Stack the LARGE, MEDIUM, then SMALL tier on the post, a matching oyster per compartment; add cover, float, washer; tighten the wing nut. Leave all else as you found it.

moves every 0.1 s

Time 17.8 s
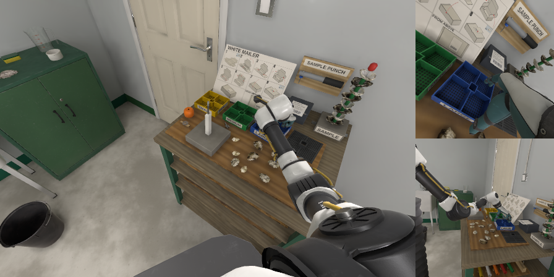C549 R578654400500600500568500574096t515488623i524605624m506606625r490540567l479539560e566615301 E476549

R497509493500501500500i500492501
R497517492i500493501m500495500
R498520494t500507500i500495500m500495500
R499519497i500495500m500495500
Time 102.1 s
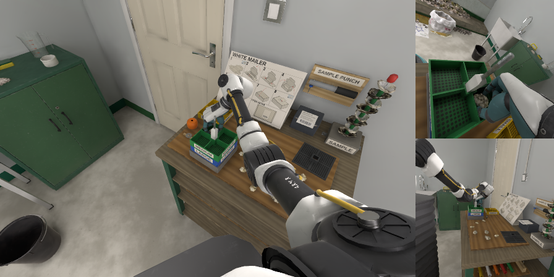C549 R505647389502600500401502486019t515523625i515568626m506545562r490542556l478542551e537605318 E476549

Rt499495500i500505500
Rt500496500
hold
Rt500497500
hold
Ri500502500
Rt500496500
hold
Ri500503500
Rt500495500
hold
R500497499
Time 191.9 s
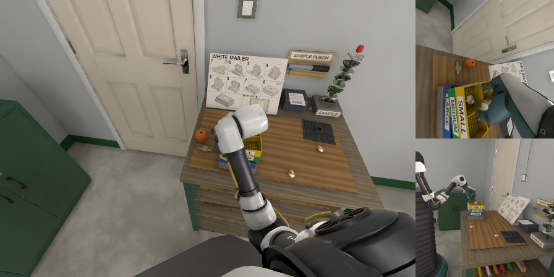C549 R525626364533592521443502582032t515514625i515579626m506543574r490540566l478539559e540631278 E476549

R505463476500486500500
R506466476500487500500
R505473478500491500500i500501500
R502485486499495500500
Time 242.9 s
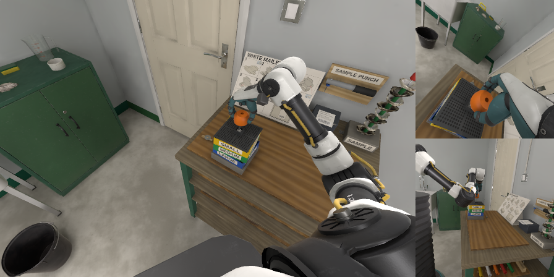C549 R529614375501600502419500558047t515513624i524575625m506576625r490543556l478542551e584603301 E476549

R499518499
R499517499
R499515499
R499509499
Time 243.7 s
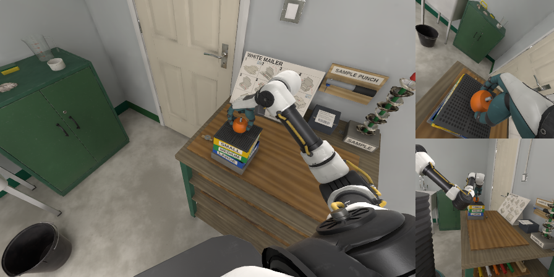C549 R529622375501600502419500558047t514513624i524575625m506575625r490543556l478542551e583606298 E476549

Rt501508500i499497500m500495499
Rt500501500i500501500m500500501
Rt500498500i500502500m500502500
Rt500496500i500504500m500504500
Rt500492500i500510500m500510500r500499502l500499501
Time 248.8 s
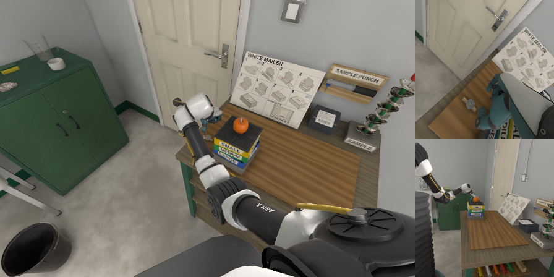C549 R500650398500600499542501591025t516519606i516575608m506544574r490540566l478539560e512616300 E476549

R505541497499517501500
R503527497
R502512498
hold
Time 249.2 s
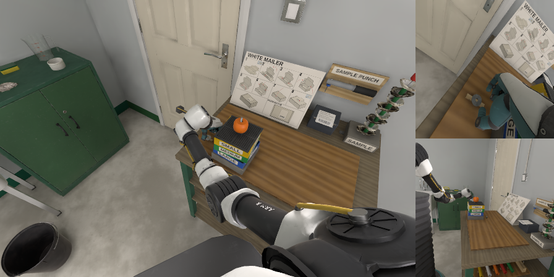C549 R501662397499600498555502584025t516519606i516575608m506544574r490540566l478539560e512615300 E476549

hold
hold
R498503500
R497509502
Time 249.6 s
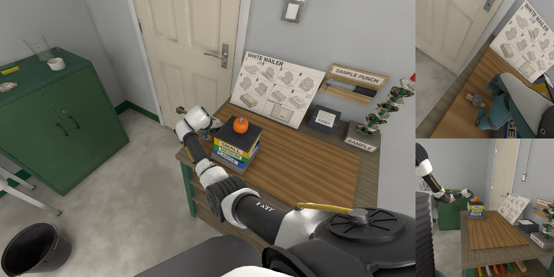C549 R501663398499600498555502584025t516519606i516575608m506544574r490540566l478539560e512615300 E476549

R497514502
R498516502
R499515500
R500511500
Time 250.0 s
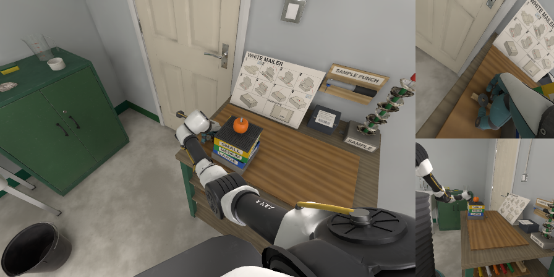C549 R500670398499600498555502584025t516519606i516575608m506544574r490540566l478539560e512614301 E476549

R500505499
hold
R499499498
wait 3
Rt500504500i500495500
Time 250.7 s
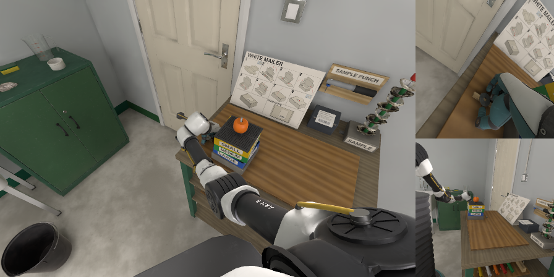C549 R500671398499600498555502584025t516519606i516575608m506544574r490540566l478539560e512614302 E476549

hold
Rt501504500i501495500
Ri501495500
Ri501495500
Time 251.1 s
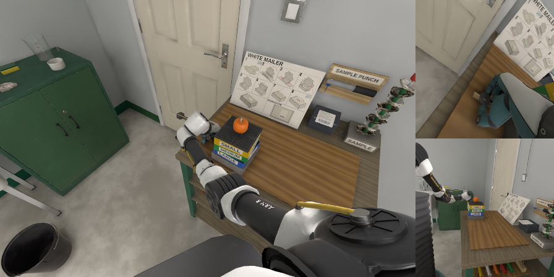C549 R500671398499600498554502584017t517524606i517568608m506544574r490540566l478539560e512614302 E476549

Rt500502500i500495500
Rt500503500i500495500
Rt499500500i500499500
Rt500502499i500498498m500500499r500500499l501500499
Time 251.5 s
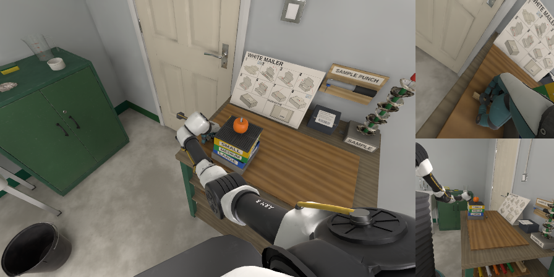C549 R500671398499600498554502584015t517524607i517565608m506544574r490540566l478539560e512614302 E476549

Rt500504498i501495497m500500497r500500497l501500497
Rt501506498i501494497
Rm500500497r500500497
Rt500505499i501493498m500500497r500500497l501500498
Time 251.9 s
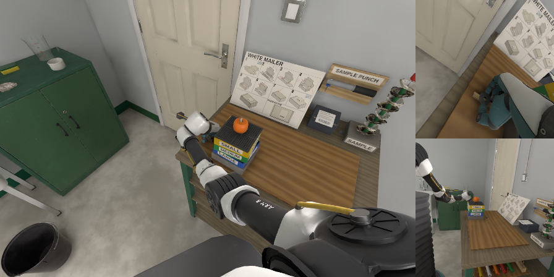C549 R500671399499600498554502584013t517526606i518565607m506544571r490540563l479539557e512614302 E476549

Rm500500497l501501498
Rm500500497r500500497l500500498
Rm500500497r500500497l500500498
R500492499t501508497i502490496m500500497l500500498
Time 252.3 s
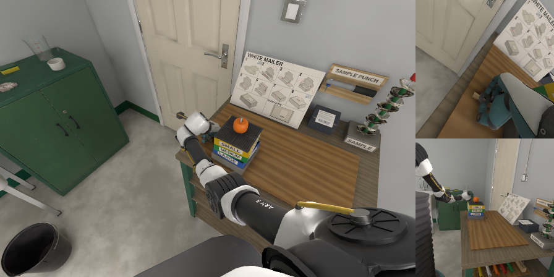C549 R500670399499600499554502584012t517527607i518565608m506544567r490540559l479540554e512614302 E476549

R500478499t501510496i502488495m500500497r500501498l500501498
R501459498502501498500t501511496i502489496m500500497r500501498l500501498
R501441497505500496500t501508497i501494498m500501498
R503432495508500494500i501495499r499501499l500501499
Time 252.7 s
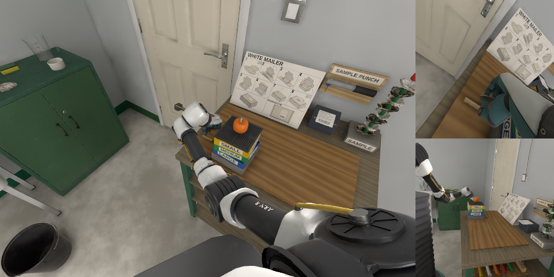C549 R501654398502600502555497584000t518538603i520553603m506544564r490541557l478541552e511615300 E476549

R506428494511500493500t501505499i501495500m500501499r499501499l500501499
R511429494510500493500t500506498i501494498
R515430493508499495500t500507498i501493498r500502499
R520433492503493498500t500508497i501492497
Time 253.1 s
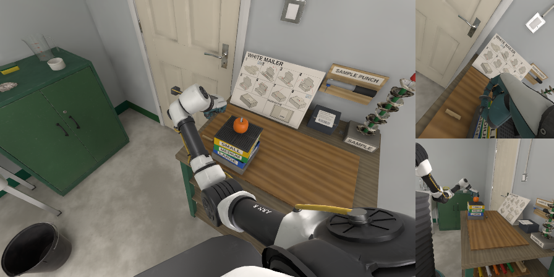C549 R506628397509599515553483583000t518539604i521551606m506545563r490542556l478542551e510616298 E476549

R525439489498483501500t501509496
R530449484494474502500t501510495i500491495
R534459479491468503500i502491495
R535475472490466502500t502511494
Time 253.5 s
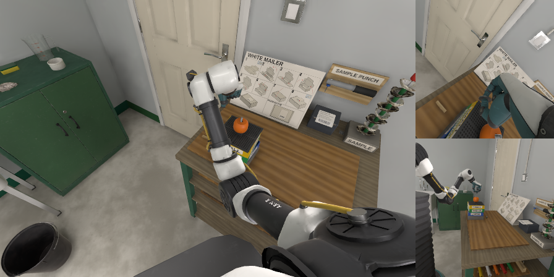C549 R518610390502600508523491597000t517538605i519551606m506545563r490543556l478542551e521616303 E476549

R535489467490467501500i502490494
R532502465492471500500
R528509467494477500500
R519511473496484500500
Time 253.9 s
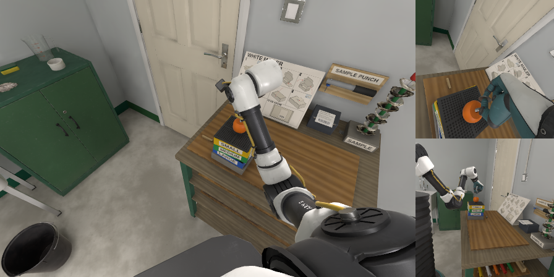C549 R529611378501600500487500599000t517538606i520551607m506545563r490543556l478542551e550618302 E476549

R509507484
hold
hold
hold
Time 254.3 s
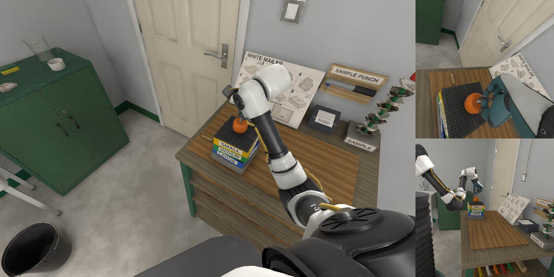C549 R530613376501600499483502599000t517538606i520551607m506545563r490543556l478542551e560618299 E476549

hold
hold
hold
hold
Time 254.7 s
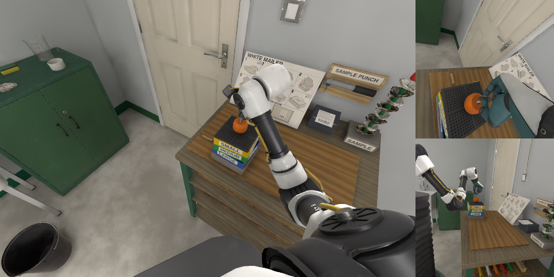C549 R531613376500600498484502599000t517538606i520551607m506545563r490543556l478542551e560618299 E476549

R499498499
hold
R499497499
R501491499
R504484499
R514487499498500500500
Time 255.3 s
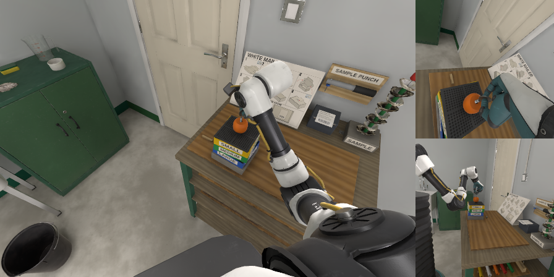C549 R531610376501600499484502599000t517538606i520551607m506545563r490543556l478542551e562616301 E476549

R526498498495501499500
R539513498491502499500
R545524498488503499500
R546535497486504498500
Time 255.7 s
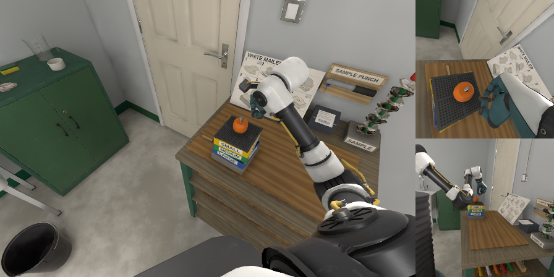C549 R542612375502600491485509598000t517538606i520551607m506545563r490543556l478542551e584605299 E476549

R542543495485505498500
R537549494488505499500
R533551493492505499500
R531554492498505499500
